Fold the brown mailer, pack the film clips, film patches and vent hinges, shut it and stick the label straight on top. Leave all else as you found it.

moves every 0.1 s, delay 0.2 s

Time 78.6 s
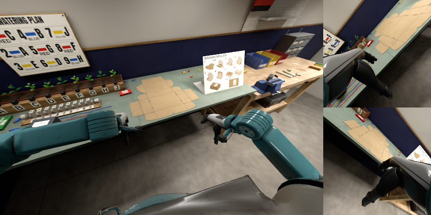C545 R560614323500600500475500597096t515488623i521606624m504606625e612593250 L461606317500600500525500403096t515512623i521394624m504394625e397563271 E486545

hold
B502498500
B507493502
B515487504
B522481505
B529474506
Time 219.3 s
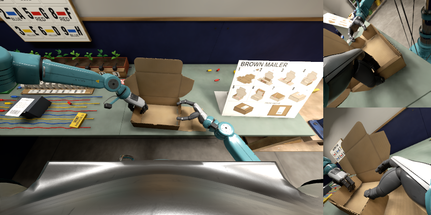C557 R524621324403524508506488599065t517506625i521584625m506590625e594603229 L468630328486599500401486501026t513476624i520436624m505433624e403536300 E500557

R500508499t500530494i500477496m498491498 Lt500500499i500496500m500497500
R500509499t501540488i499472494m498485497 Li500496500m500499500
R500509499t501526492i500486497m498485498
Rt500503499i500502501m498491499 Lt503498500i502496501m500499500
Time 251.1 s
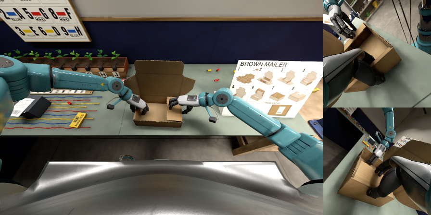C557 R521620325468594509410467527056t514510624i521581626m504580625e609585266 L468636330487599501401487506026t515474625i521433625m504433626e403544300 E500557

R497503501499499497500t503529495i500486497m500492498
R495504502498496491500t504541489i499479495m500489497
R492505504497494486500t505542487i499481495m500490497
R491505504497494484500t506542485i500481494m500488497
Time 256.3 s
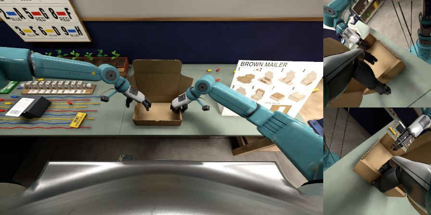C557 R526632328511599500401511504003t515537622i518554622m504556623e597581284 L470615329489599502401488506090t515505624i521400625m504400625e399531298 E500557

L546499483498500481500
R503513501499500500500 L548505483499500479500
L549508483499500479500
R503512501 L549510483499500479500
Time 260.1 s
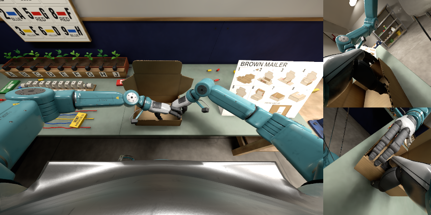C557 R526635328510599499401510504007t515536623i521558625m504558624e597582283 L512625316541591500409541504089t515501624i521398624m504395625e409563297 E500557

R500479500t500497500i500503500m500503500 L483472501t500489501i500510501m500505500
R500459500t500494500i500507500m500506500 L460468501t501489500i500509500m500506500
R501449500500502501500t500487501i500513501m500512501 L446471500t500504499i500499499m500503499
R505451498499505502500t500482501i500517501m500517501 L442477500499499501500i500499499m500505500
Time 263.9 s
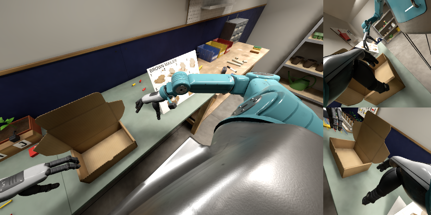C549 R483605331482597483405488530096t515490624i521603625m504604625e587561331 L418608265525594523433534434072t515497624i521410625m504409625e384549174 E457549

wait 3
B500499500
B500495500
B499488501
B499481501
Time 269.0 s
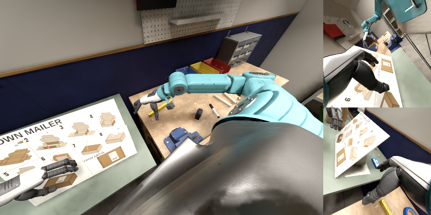C549 R482605331482597483405488529096t515490624i521603625m504604625e586561332 L417608265525594523433534434072t515497624i521410625m504409625e384549173 E457549

hold
R488506519494508503500
R476513539488517505500
R471516547485520506500
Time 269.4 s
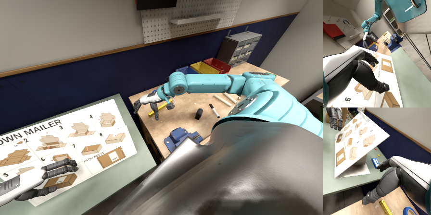C549 R482605332482597483406488531096t515490624i521603625m504604625e585563332 L417608265525594523433534434072t515497624i521410625m504409625e384549173 E457549

R472516547485521506500
R472516546485521506500
R471516545486521506500
R467517541487520506500
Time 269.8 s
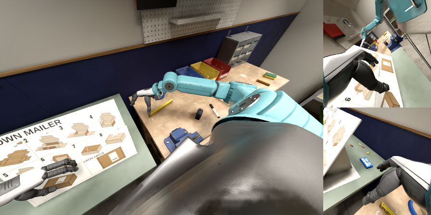C549 R469611351467589469420491559096t515490624i521603625m504604625e573576332 L417608265525594523433534434072t515497624i521410625m504409625e384549173 E457549

R462519533488519506500
R456520515491514504500
R452520497496508502500
R451520484499504501500
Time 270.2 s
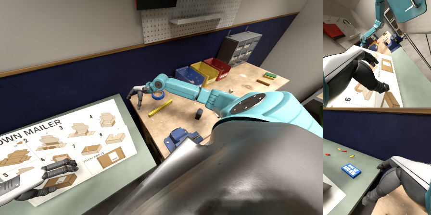C549 R454618365451579463439499579096t515490624i521603625m504604625e555585331 L417608265525594523433534434072t515497624i521410625m504409625e384549173 E457549

R455518480
R471511486
hold
R499500499
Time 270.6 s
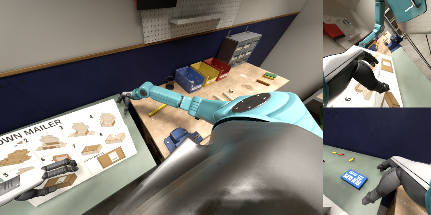C549 R435626359449578463443501582096t515490624i521603625m504604625e540591327 L417608265525594523433534434072t515497624i521410625m504409625e384549173 E457549

hold
R498501499t500506501i500499500m500497500
R490505495t500511501i500493500m500492500
R483510491t500514501i500490500m500488500
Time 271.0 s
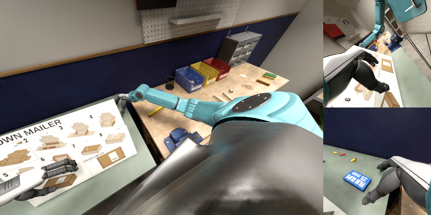C549 R434626359448578464443500582096t515490624i521603625m504604625e540591327 L417608265525594523433534434072t515497624i521410625m504409625e384549173 E457549

R478512488500501500500t500511500i500492499m500488500
R478513489t500510500i500491499m500488500
R482513491t500511500i500489500m500488500
R486514493t500512500i500488500m500488500
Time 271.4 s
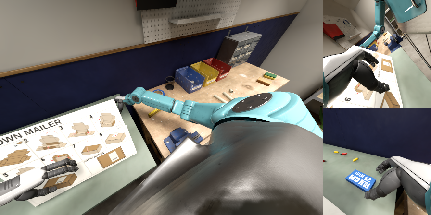C549 R427631355448578464443500582071t515505625i521591625m504590625e532593324 L417608265525594523433534434072t515497624i521410625m504409625e384549173 E457549

R490514495t500510500i500488500m500488500
R492512496t500509500i500488500m500488500
R495508497t500509500i500489500m500502500
R499506498t499504499i500499500m500500499
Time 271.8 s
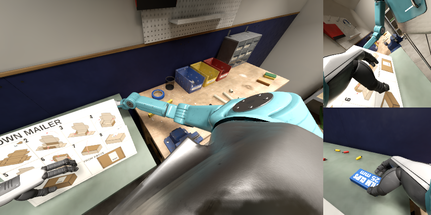C549 R421636352448578464444500583044t516517625i521576625m504576625e527594321 L417608265525594523433534434072t515497624i521410625m504409625e384549173 E457549

Rt499510498i500498499m500496499
Rt499515496i500495498m500492498
hold
hold
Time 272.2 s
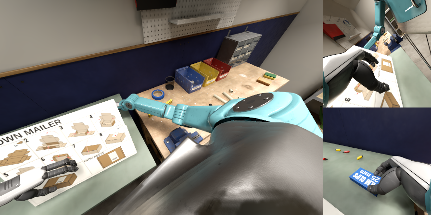C549 R420637352448578464443500582039t518520624i521570625m504577625e526594321 L417608265525594523433534434072t515497624i521410625m504409625e384549173 E457549

Ri500499500
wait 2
R500503501
R501501502
R506501506
R512501510t499517496i500496499m500487498
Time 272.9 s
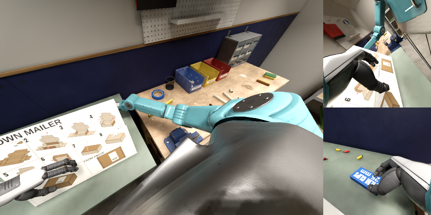C549 R420637352448578464443500582035t518521624i521565624m504578625e526594321 L417608265525594523433534434072t515497624i521410625m504409625e384549173 E457549

R515501513t499515497i500497499m500487498
R515501513t499517496i500497499
R515501513
R515501513i500498500m500486497
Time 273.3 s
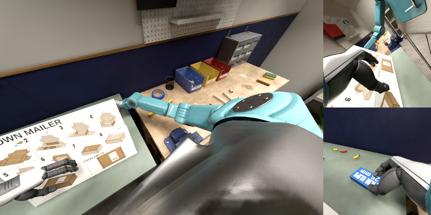C549 R425637356448578465444500583034t518522624i521562623m504578626e530593323 L417608265525594523433534434072t515497624i521410625m504409625e384549173 E457549

R515501514i500499500
R514501512e510495507
R509501508e507496505
R504501503e503498502
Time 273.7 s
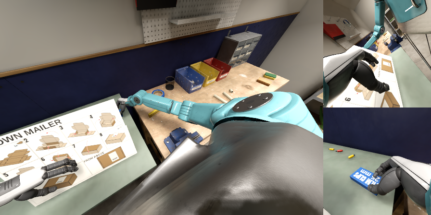C549 R431636362448578465444500583033t518522624i521561623m504578626e534592326 L417608265525594523433534434072t515497624i521410625m504409625e384549173 E457549

Re501500501
hold
Rt499513497m501489498
R501499500t500504499m500496499
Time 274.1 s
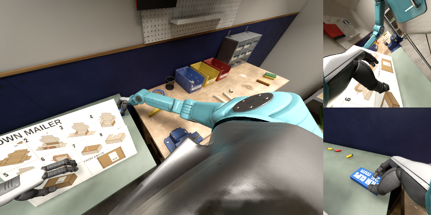C549 R432636362448578465443500583033t518522624i521561623m503578626e535591326 L417608265525594523433534434072t515497624i521410625m504409625e384549173 E457549

R500498500t500499500m500501500
R500496500t500499500i500502500
R499494500t500498500i500503500m500502500
R498495499502501497500t500497500i500503500m500503500
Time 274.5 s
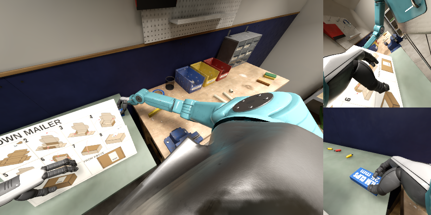C549 R432636362448578465444500583034t518521624i521561623m504579626e535591326 L417608265525594523433534434072t515497624i521410625m504409625e384549173 E457549

R497496498505502494500t499494500i500509501m500505500
R496497497506502492500t499489500i500518502m500510499
R496497497506501491500t498485500i500523502m500513499
R496497497506501491500t498487500i500520501m500511499
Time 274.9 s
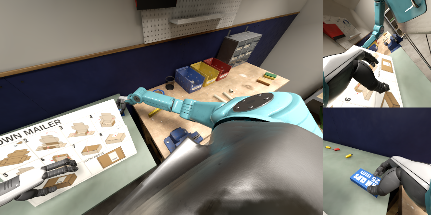C549 R431634362452582469445499584044t517516624i521568623m504583626e535591326 L417608265525594523433534434072t515497624i521410625m504409625e384549173 E457549

R496497497506502492500m501505500
R496497497506502492500i500505500m501499500
R497498498505502492500
R497504498503501495500
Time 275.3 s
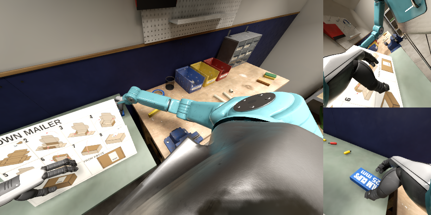C549 R430633361463591479447499585076t515502624i521591625m504595625e530590326 L417608265525594523433534434072t515497624i521410625m504409625e384549173 E457549

R499509499
R501513500
R500512500
R500507500
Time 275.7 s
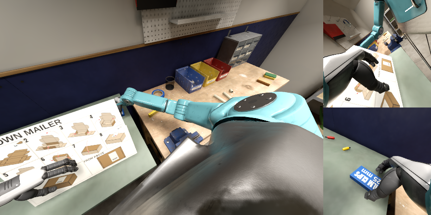C549 R430636361467593482448499585076t515501624i521592625m504593625e528591325 L417608265525594523433534434072t515497624i521410625m504409625e384549173 E457549

hold
R500500500
hold
Rt500504500i500496500m500497500
Rt500510500i500490500m500491500
Rt500513500i500487500m500488500
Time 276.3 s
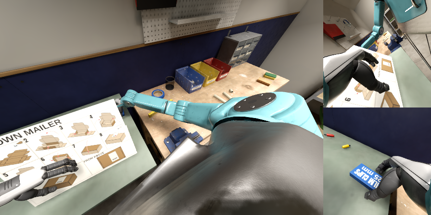C549 R430638361467593482448499585076t515501624i521592625m504593625e527591324 L417608265525594523433534434072t515497624i521410625m504409625e384549173 E457549

Rt500512500i500487500m500488500
Rt500511500i500488500m500488500
Rt500498500i500501500m500488500
Rt500502500i500498500m500501500
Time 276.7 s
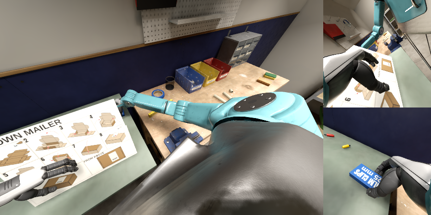C549 R430638361467593482448499585053t515512624i521580625m504579625e527591324 L417608265525594523433534434072t515497624i521410625m504409625e384549173 E457549

Rt501511499i500495499m500501499
Rt501520498i500489499m500499499
Rt501520497i499488498m500495498
Rt501520497i499486498m500493498
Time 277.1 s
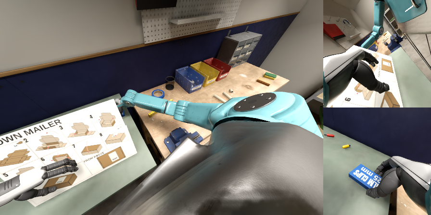C549 R430638361467593482448499585052t515511624i521579625m504578625e527591324 L417608265525594523433534434072t515497624i521410625m504409625e384549173 E457549

Ri499485498m500492499
Rm500493499
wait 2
R508490503500498500500
R518479506500497500500
R530474513
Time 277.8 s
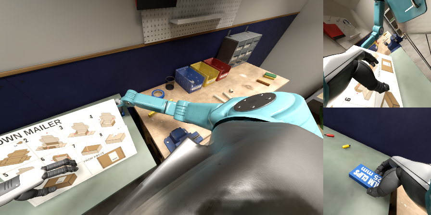C549 R431637361467593481447499585050t515513624i521579626m504578625e529591325 L417608265525594523433534434072t515497624i521410625m504409625e384549173 E457549

R539474517500499500500
R544474520e541485516
R546474520
R547474517499499500500
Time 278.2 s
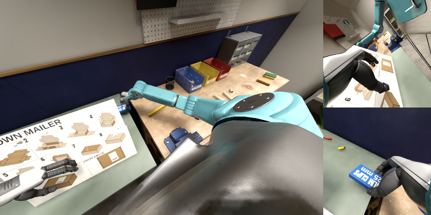C549 R446626368468593481445498584050t515513624i521579626m504577625e544587331 L417608265525594523433534434072t515497624i521410625m504409625e384549173 E457549

R547475509499497500500
R543478491500493500500
R539481473500490499500
R534484460499488499500
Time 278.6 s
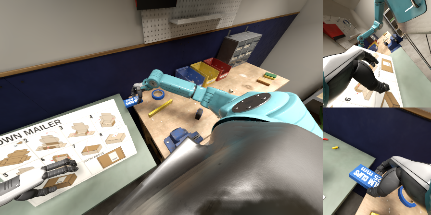C549 R465615370468593480442498581050t515513624i521579626m504578625e563579334 L417608265525594523433534434072t515497624i521410625m504409625e384549173 E457549

R531487455499487500500
R530488454499487500500
R530488454499487500500
R530487454499487500500
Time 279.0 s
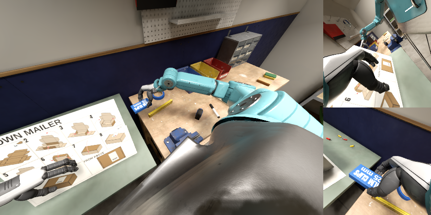C549 R478610355472593475430498571050t515513624i521579626m504578625e577572333 L417608265525594523433534434072t515497624i521410625m504409625e384549173 E457549

R528488457499487500500
R517493472499492500500
R506498490499497500500
hold
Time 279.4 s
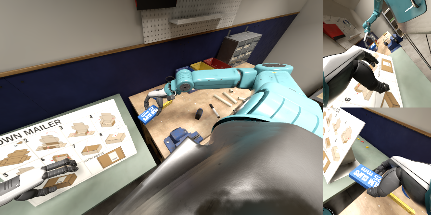C549 R490605336477593471418498557050t515513624i521579626m504578625e593549330 L417608265525594523433534434072t515497624i521410625m504409625e384549173 E457549

R500500501
B499501499
B492505492
B480513478
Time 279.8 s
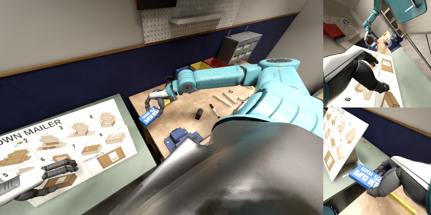C549 R491604336478593470418498557050t515513624i521579626m504578625e593548330 L417608265525594523433534434072t515497624i521410625m504409625e384549173 E457549

B467522465
B460528458
B459528457
B465524462
